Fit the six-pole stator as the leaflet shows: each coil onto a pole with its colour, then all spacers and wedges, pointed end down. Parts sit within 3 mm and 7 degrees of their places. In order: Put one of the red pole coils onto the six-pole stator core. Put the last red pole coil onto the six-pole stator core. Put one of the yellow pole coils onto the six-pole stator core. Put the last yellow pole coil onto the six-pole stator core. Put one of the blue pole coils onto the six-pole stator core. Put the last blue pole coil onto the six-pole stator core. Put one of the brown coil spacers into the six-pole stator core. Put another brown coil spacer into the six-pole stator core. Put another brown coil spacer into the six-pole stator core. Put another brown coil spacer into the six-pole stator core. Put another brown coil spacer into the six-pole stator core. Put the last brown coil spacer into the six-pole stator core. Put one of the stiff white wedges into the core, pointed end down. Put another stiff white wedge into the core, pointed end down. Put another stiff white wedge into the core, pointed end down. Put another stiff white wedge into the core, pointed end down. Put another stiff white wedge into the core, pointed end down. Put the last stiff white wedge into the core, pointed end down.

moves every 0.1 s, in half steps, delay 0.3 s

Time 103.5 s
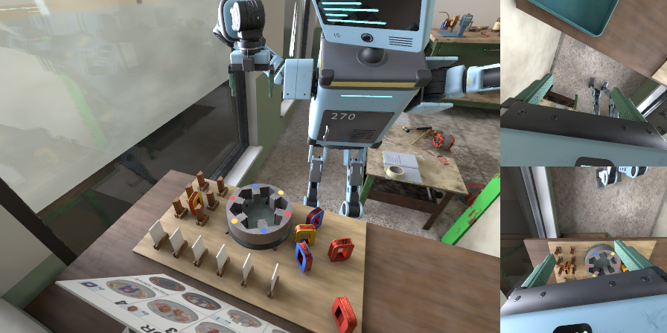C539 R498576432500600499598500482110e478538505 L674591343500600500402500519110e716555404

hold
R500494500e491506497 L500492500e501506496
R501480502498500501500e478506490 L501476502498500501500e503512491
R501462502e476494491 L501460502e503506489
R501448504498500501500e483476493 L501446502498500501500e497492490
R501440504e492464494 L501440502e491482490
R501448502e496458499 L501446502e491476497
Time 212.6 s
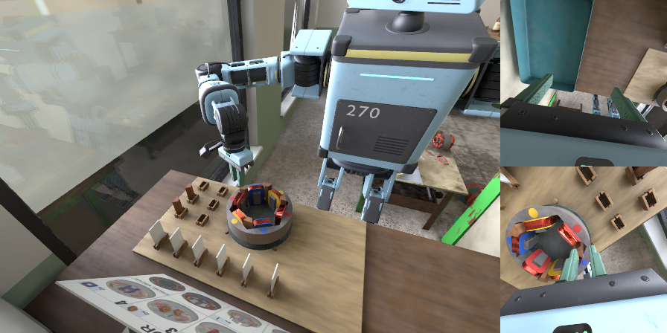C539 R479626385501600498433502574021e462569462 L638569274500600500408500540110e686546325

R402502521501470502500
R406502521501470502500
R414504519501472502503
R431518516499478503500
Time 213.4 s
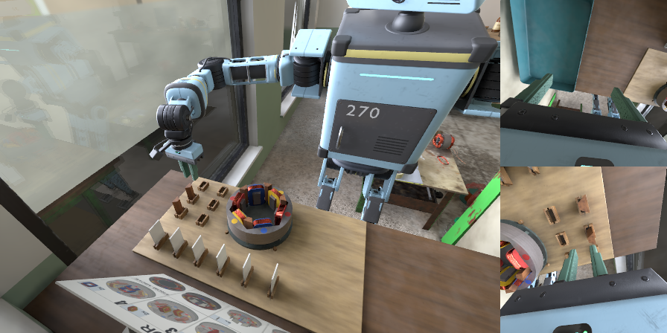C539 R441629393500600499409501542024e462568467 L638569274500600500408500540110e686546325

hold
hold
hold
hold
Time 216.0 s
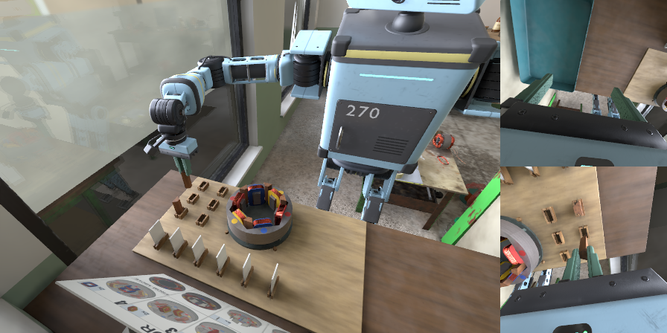C539 R441619393500600500407500538014e462565467 L638569274500600500408500540110e686546325

R580496443499470498500
R586500441501468497500
R584500442500470500500
R582500442500470500500
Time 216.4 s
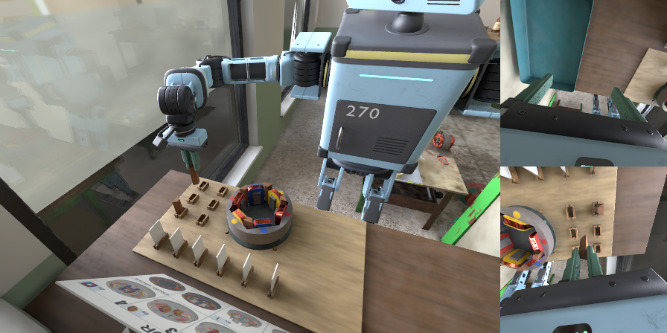C539 R455614383500600499402500521014e461566460 L638569274500600500408500540110e686546325

R580502447500472500500
R570506455500476500500
R556512463500480500500
R533518477499488498500
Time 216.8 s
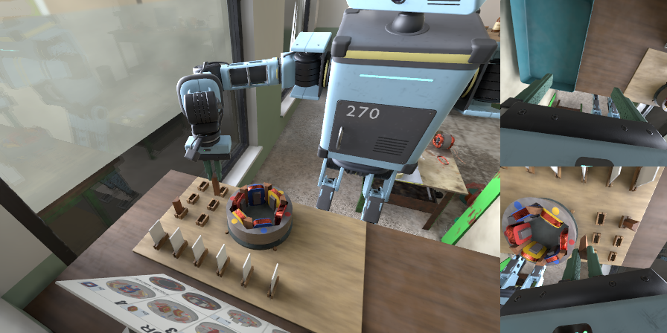C539 R472614371500600500400500499014e461568447 L638569274500600500408500540110e686546325

R515520489499494498500
R503514497
hold
hold
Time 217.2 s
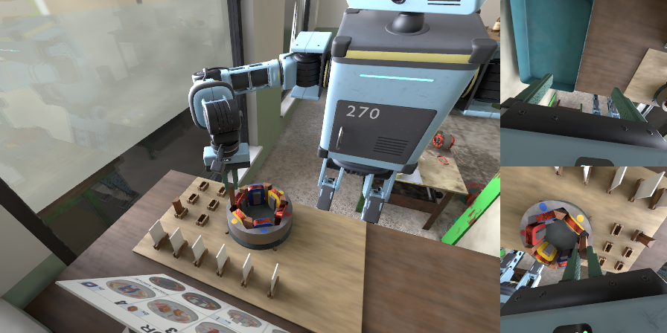C539 R481617366500600500401500488014e462570441 L638569274500600500408500540110e686546325

hold
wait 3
R501512502
R501526502499500498500
R501540502
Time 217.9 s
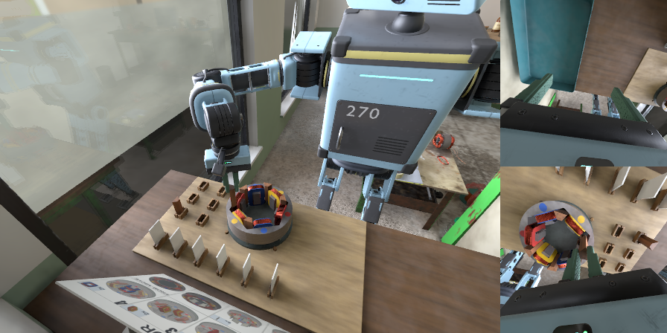C539 R481618366500600500401500488014e462570440 L638569274500600500408500540110e686546325

R500546500
R500550500
R500548500
R500542500
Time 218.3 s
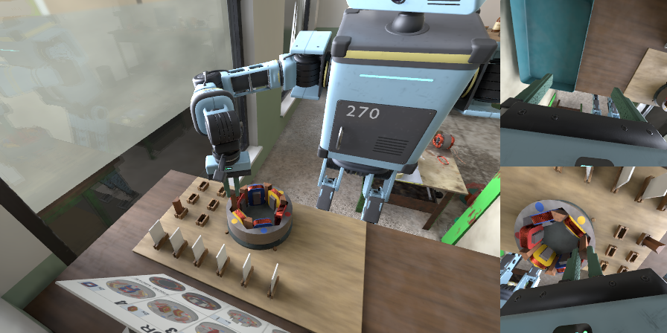C539 R481625366501600500401501488014e462573441 L638569274500600500408500540110e686546325

R500532500
R500518500
hold
hold
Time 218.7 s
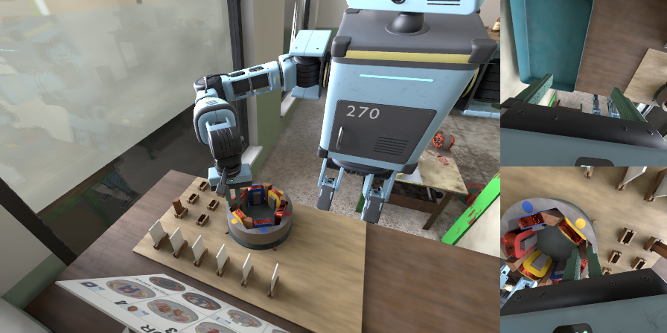C539 R481634366501600499401501488014e462576441 L638569274500600500408500540110e686546325

hold
hold
R500500500500500500510
R500500500500500500507
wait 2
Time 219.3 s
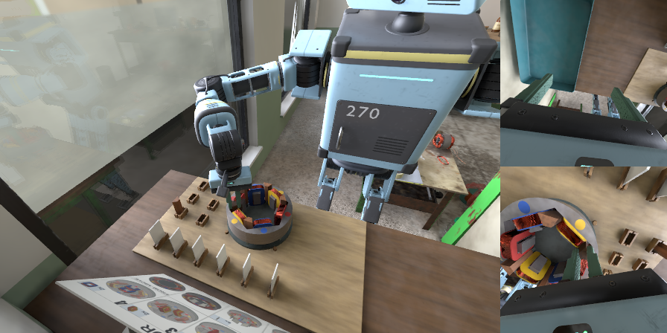C539 R481635366501600499401501488018e463576441 L638569274500600500408500540110e686546325

hold
hold
hold
R500484500
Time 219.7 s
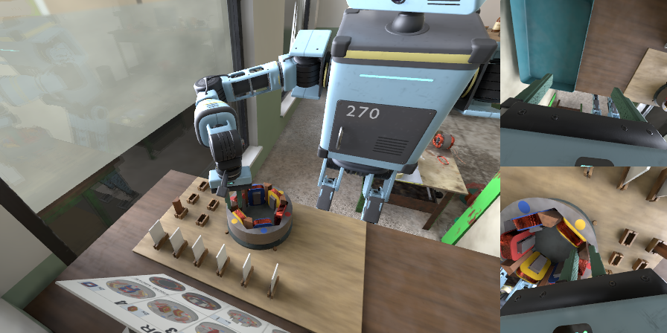C539 R481635366501600499401501488021e463576441 L638569274500600500408500540110e686546325

R498468501
R486458502500504500500
R470460505500510500500
R445474513500518500500
R422492519500524500500e496484528
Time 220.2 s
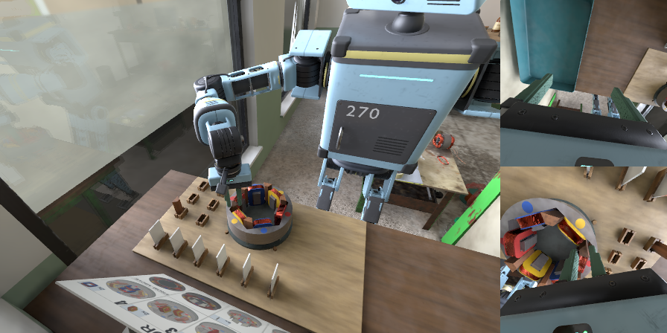C539 R480631366501600499401501488021e462574442 L638569274500600500408500540110e686546325

R409500523501528502500e498486532
R402500523501530502500e500490525
R403504525501530502500
R402502523500530500500
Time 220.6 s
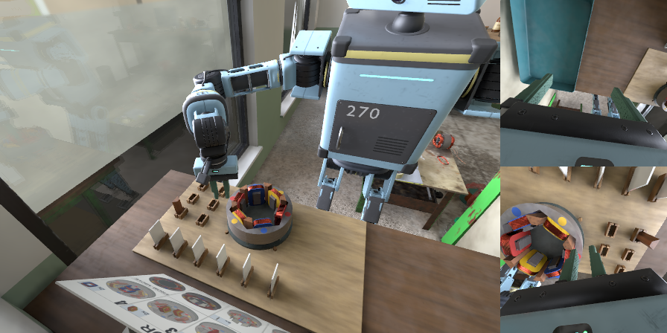C539 R467626369501600499400501503021e461571447 L638569274500600500408500540110e686546325

R407504523500530500500
R412504522501528502503
R432518517501522502500
R453530511501514502500
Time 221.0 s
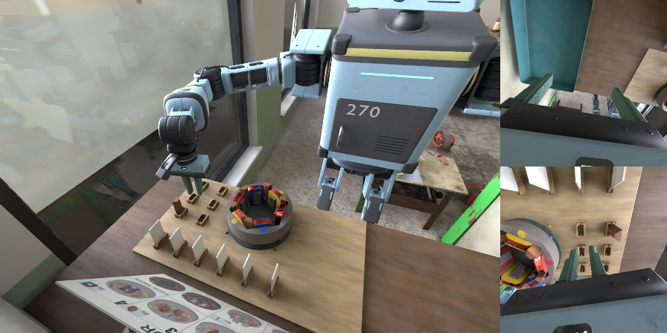C539 R446627374501600499403501525021e461571450 L638569274500600500408500540110e686546325

R475534506501508502500
R492528502
R500516500
hold
